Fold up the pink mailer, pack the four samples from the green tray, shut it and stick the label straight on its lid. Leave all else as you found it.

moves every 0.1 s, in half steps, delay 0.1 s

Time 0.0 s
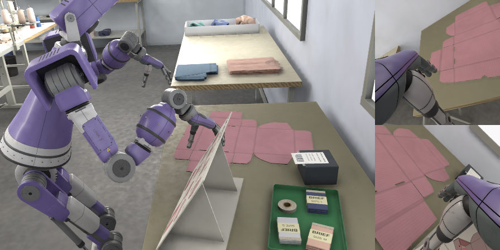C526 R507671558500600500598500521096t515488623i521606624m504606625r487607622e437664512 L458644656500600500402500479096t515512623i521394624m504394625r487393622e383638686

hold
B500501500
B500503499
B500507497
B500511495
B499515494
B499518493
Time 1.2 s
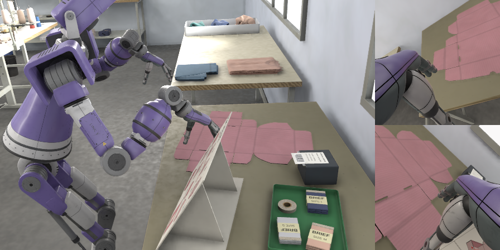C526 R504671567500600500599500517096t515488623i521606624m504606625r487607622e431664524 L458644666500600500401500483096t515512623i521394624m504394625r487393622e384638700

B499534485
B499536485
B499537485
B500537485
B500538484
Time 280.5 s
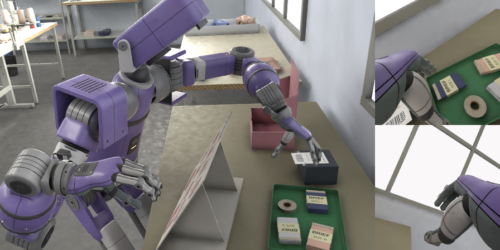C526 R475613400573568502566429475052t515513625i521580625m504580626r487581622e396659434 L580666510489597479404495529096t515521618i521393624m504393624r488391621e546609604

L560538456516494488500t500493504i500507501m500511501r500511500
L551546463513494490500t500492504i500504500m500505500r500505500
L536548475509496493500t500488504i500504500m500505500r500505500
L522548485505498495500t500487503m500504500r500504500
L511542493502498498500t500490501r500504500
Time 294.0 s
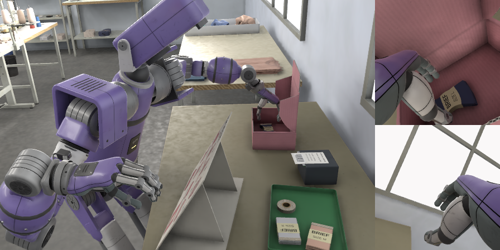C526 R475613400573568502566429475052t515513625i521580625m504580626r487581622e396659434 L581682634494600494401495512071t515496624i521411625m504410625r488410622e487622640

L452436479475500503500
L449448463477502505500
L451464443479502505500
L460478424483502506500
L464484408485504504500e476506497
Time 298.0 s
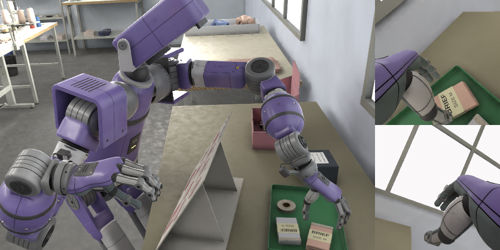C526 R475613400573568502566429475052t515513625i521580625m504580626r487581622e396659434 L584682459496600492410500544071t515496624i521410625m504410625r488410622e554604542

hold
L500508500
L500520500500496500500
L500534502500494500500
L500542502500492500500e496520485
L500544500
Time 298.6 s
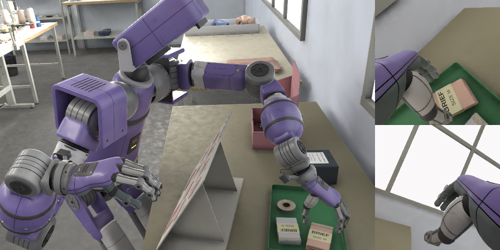C526 R475613400573568502566429475052t515513625i521580625m504580626r487581622e396659434 L584687459496600492409500541071t515496624i521410625m504410625r488410622e553607541

L500538500
L500528500
L500522500
L500512500
L500506500
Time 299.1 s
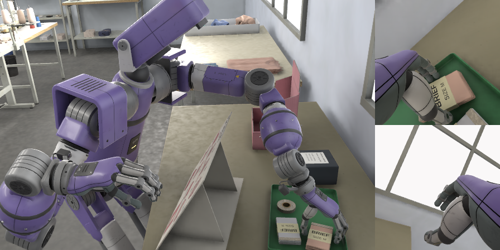C526 R475613400573568502566429475052t515513625i521580625m504580626r487581622e396659434 L584696459497600492408500539071t515496624i521410625m504410625r488410622e552612539

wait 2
Lt500496500i500504500m500503500r500503500
Lt500491500i500509500m500508500r500508500
Lt500487500i500513500m500512500r500512500
Lt500488500i500512500m500512500r500512500
Lt500489500i500512500m500512500r500512500
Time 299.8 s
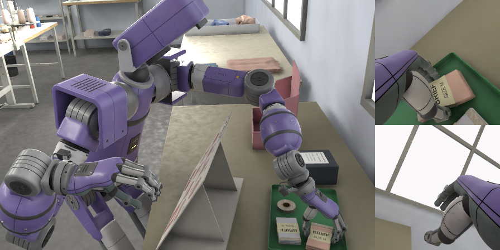C526 R474613400573568502566429475052t515513625i521580625m504580626r487581622e396659434 L584696459497600492408500539052t515487624i521421625m504419625r488419622e552613539

Lt500490500i500512500m500512500r500512500
Lt500491500i500512500m500512500r500512500
Lt500490500i500512500m500512500r500512500
Lt500489500i500511500m500512500r500511500
Lt500487500i500507500m500506500r500506500
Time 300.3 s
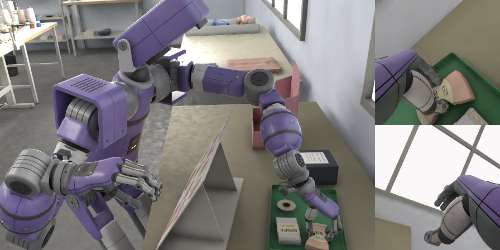C526 R474613400573568502566429475052t515513625i521580625m504580626r487581622e396659434 L584696459497600492408500539024t515476625i521437626m504436626r488437622e552613539

Lt500498499i500506499m500506499r500505499
Lt500489497i500508497r500508499
Lt501482494i499513496m501508497r500509500
Lt501476493i499514495m501508497r500507500
Li499513496
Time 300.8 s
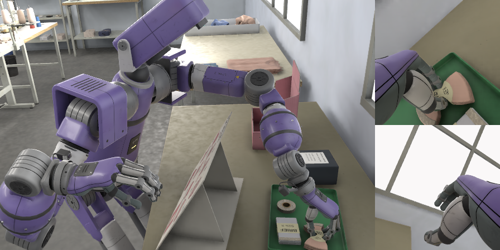C526 R475613400573568502566429475052t515513625i521580625m504580626r487581622e396659434 L584696459497600492408500539014t516471625i521443626m504442625r487447622e552613539

Lt501480494
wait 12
L500500500
L500498500
L500492500
L500486500
L500474500
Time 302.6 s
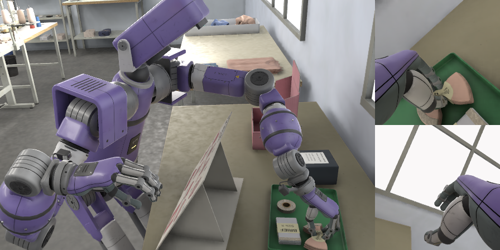C526 R475613400573568502566429475052t515513625i521580625m504580626r487581622e396659434 L584695459497600492408500539009t516468624i521445625m504444625r487448622e552612539

L500464502i499509497r500502499
L500452500e503462504
L500444500t501489496m500502499e503460506
L498448500i500509496r500501500e503470508
L500460500t501488496m500503500e501476508
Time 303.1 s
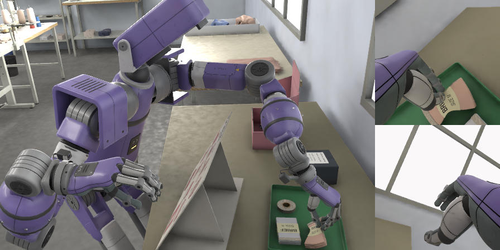C526 R475613400573568502566429475052t515513625i521580625m504580626r487581622e396659434 L584684459497600492408500539000t516461623i520447625m504447623r487450621e553605541

L500474500
Lr500501500
L500498500t500488496i498510497
Lr500501500
Lm500503499
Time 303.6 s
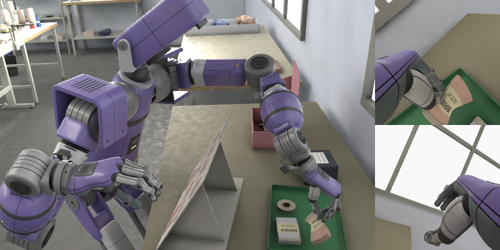C526 R474613400573568502566429475052t515513625i521580625m504580626r487581622e396659434 L584678459497600492408500539000t517460623i521447625m504449624r487452621e554601542

Lt501486495i500511496r500501500
hold
Lm500503499
Li498511496
hold
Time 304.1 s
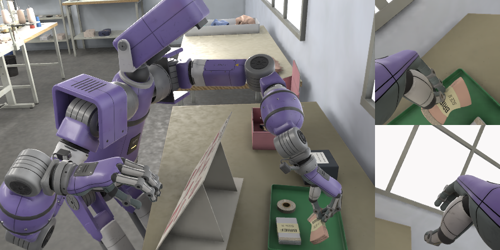C526 R475613400573568502566429475052t515513625i521580625m504580626r487581622e396659434 L584678459497600492408500539000t517460623i522448626m504450624r487453621e554601542

Lm500503499
Lt501485495i499512496
hold
hold
Lt501484494i500513495m501504498
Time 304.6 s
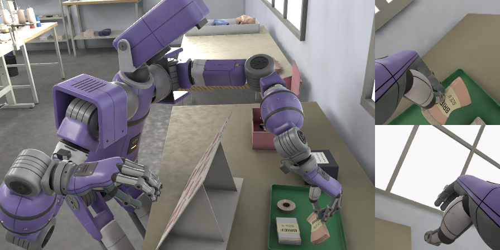C526 R475613400573568502566429475052t515513625i521580625m504580626r487581622e396659434 L584678459497600492408500539000t516461624i520449626m504451624r487453621e554601542

hold
Lt501483494
hold
hold
Lt500482493
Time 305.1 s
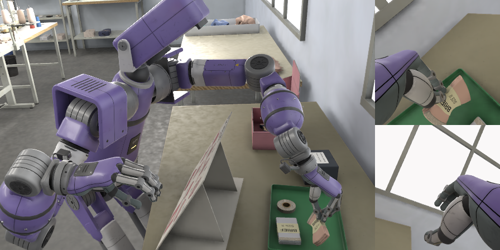C526 R475613400573568502566429475052t515513625i521580625m504580626r487581622e396659434 L584678459497600492408500539000t517461624i523450626m505452624r487453621e554601542

Lm500504499
hold
hold
Li497512495
hold
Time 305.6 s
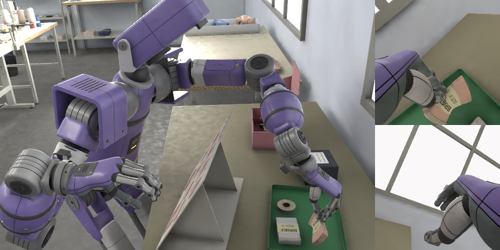C526 R475613400573568502566429475052t515513625i521580625m504580626r487581622e396659434 L584678459497600492408500539000t517461624i523450625m504452625r487453621e554601542

hold
hold
hold
hold
hold
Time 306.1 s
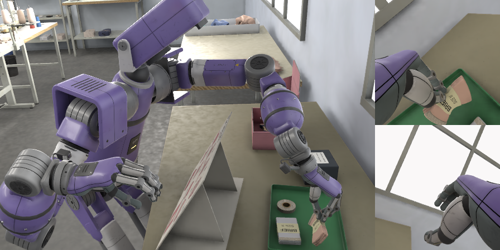C526 R475613400573568502566429475052t515513625i521580625m504580626r487581622e396659434 L584678459497600492408500539000t517461624i523451625m504452625r487453621e554601542

hold
hold
hold
hold
hold
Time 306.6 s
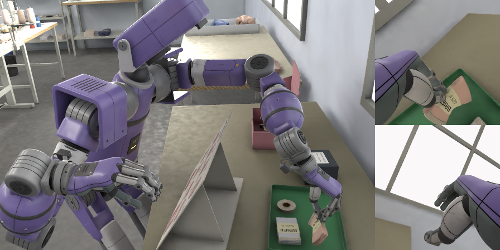C526 R475613400573568502566429475052t515513625i521580625m504580626r487581622e396659434 L584678459497600492408500539000t517461624i523451625m504452625r487453621e554601542

hold
hold
hold
hold
hold
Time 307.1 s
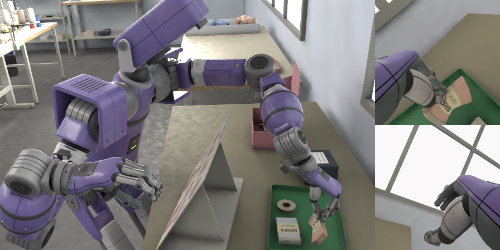C526 R475613400573568502566429475052t515513625i521580625m504580626r487581622e396659434 L584678459497600492408500539000t517461624i523451625m504452625r487453621e554601542

hold
hold
hold
L500488502
L499476506500498500500
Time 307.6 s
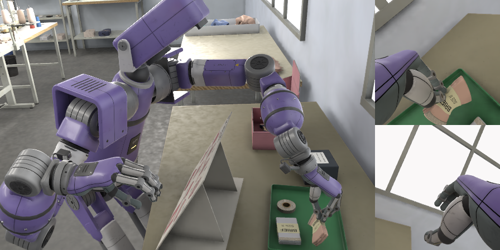C526 R475613400573568502566429475052t515513625i521580625m504580626r487581622e396659434 L584678459497600492408500539000t517461624i523451625m504452625r487453621e554601542

L497466522498498502500
L491462539496498503500
L487460563491496505500
L485466583489496507500e509474598
L481472598489496509500e503478613
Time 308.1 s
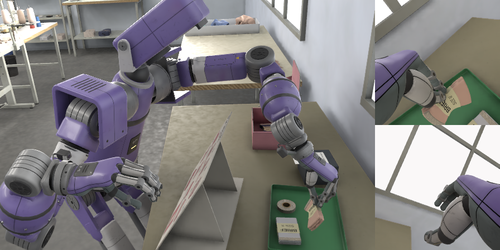C526 R475613400573568502566429475052t515513625i521580625m504580626r487581622e396659434 L582670467495599488407500537000t517461624i523451625m504452625r487453621e555596553

L478478604489494509500e496490621
L477478608489494509500e487498627
Re500498502 L480482606488494511500e473504626
L479480608488496511500e461506628
L477482610488496511500e451518627
